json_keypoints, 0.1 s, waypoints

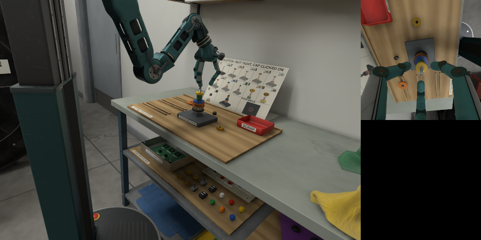R 443 155 199, 0 0 -100, -99 12 0, 50, tips 0 -33 153, 29 17 153, -29 17 153. Base. Camera 153 -738 398, 20 90 -38, 98 -19 6
{"arm": {"points": [443.1, 155.0, 318.6, 477.7, 150.3, 198.6, 408.7, 158.9, 198.5], "thumb": [0.0, -33.0, 152.6], "index": [28.6, 16.5, 153.0], "middle": [-28.7, 16.6, 152.6]}, "base": [0.0, 0.0, 0.000]}

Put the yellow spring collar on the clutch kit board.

{"arm": {"points": [435.9, 166.5, 318.5, 470.5, 163.0, 198.6, 401.5, 169.9, 198.5], "thumb": [0.0, -33.1, 152.6], "index": [28.0, 16.1, 152.2], "middle": [-28.9, 16.5, 152.6]}}
